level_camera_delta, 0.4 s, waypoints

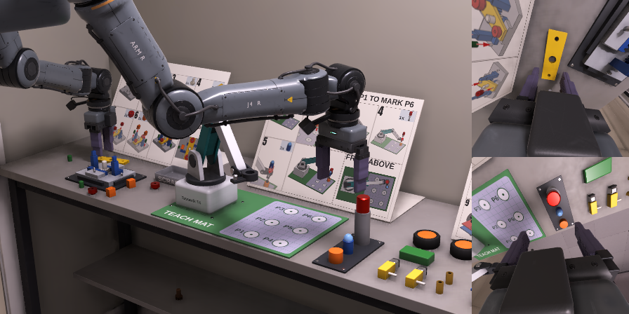R 207 568 1478, 0 100 0, 63 0 -77, 94. L -409 694 2098, 0 100 0, -42 0 -91, 45. Base. Camera 732, -1 33 94, 100 3 0

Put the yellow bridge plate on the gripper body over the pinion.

L501523501500500501500 B500500500
